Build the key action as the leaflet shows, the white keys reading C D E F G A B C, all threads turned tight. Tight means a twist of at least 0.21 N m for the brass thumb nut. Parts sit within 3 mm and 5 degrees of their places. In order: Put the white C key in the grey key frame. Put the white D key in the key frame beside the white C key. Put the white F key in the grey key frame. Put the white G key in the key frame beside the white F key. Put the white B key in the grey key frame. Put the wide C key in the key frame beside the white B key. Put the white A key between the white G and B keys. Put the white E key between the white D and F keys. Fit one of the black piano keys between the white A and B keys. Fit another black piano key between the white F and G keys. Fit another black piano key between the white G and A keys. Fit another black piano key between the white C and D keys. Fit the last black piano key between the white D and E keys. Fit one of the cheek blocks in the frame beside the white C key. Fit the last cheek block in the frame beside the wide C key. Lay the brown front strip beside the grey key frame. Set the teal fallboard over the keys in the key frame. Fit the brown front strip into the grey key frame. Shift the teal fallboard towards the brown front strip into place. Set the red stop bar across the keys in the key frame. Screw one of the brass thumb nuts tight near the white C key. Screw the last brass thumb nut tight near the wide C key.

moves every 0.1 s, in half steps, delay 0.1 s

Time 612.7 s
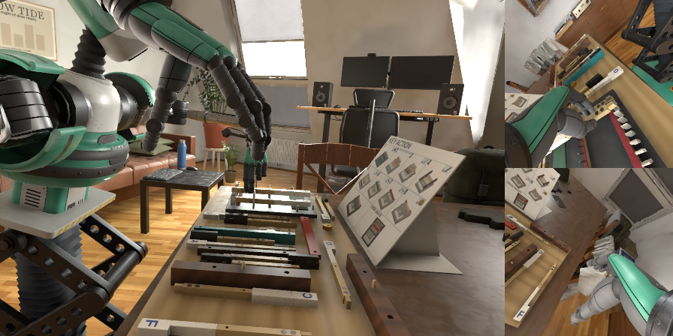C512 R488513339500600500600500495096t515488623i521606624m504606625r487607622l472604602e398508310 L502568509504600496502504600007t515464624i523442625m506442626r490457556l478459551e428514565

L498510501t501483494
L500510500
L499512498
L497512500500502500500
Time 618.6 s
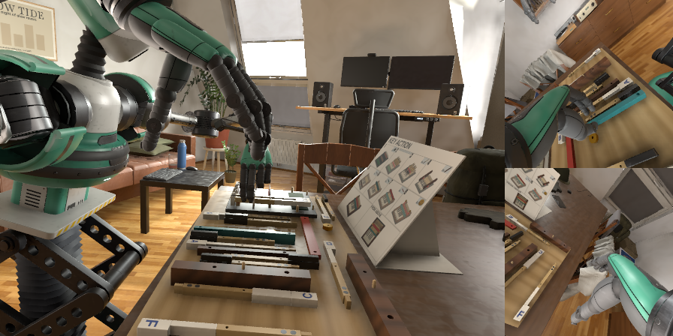C512 R488513339500600500600500495096t515488623i521606624m504606625r487607622l472604602e398509310 L502558448501600496503504600020t515471625i524436625m506436625r490460566l479461560e462523544

L500500354e568498390
L500500354e559500382
L500500354e548498378
L500500354497500500500e537494372
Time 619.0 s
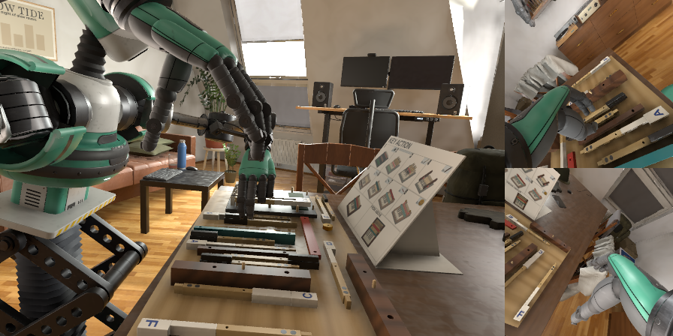C512 R488513339500600500600500495096t515488623i521606624m504606625r487607622l472604602e398508310 L502558419500600496503504600020t515471625i524436625m506436625r490460566l479461560e477523522

L500500354
L500498354
L498500355
L499504360e489472363
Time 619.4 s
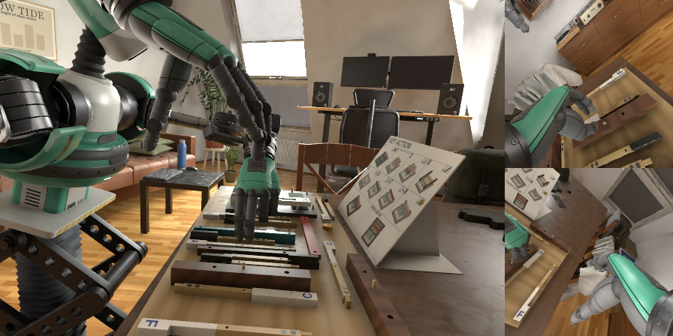C512 R488513339500600500600500495096t515488623i521606624m504606625r487607622l472604602e398508310 L502558389499600495503505600020t515470625i524436625m506436625r490460566l479461560e483522495

L500518372e480460374
L503534394e472474392
L505558429e471508424
L505570461e477528456
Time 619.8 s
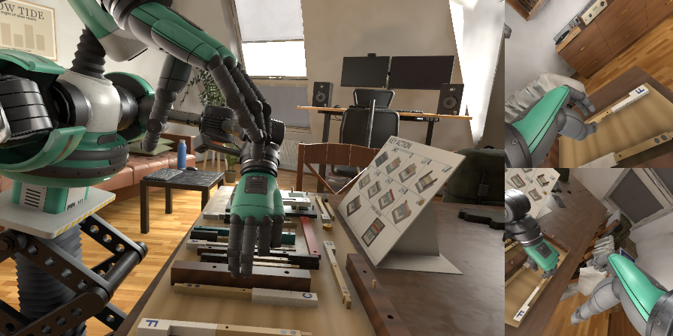C512 R488513339500600500600500495096t515488623i521606624m504606625r487607622l472604602e398508310 L502561363499600495503505600020t515470625i524436625m506436625r490460566l479461560e479516469

L507562486
L503542497497500500500
L501520502
L501508502
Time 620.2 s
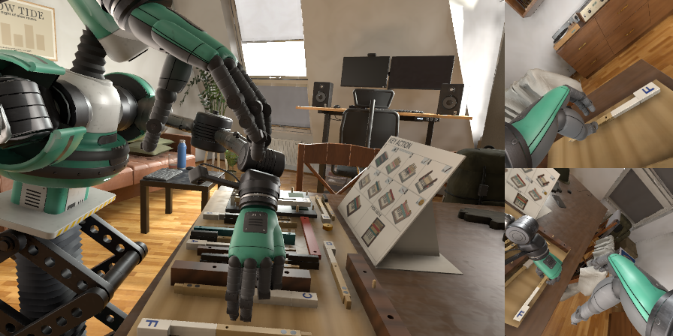C512 R488513339500600500600500495096t515488623i521606624m504606625r487607622l472604602e398508310 L503573358499600494503506600020t515470625i524436625m506436625r490460566l479461560e475521462

hold
hold
hold
L501510502
L503518503500500497500
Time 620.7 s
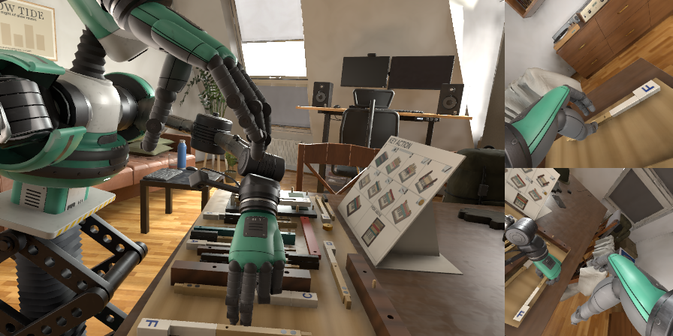C512 R488513339500600500600500495096t515488623i521606624m504606625r487607622l472604602e398508310 L503574358499600494503506600020t515470625i524436625m506436625r490460566l479461560e475522463

L501526502
L501526502
L500524500
L500520500
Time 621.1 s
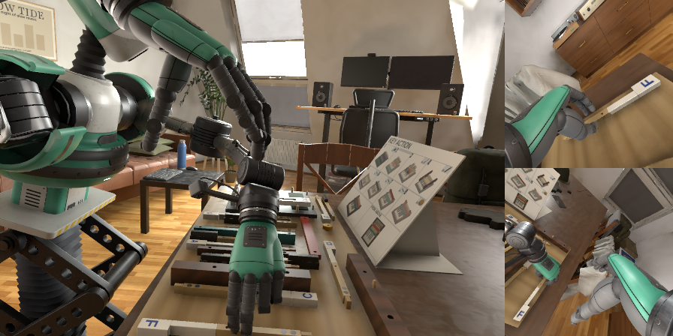C512 R488513339500600500600500495096t515488623i521606624m504606625r487607622l472604602e398508310 L503578359501600494503506600020t515470625i524436625m506436625r490460566l479461560e475524462

L497512500
hold
hold
hold
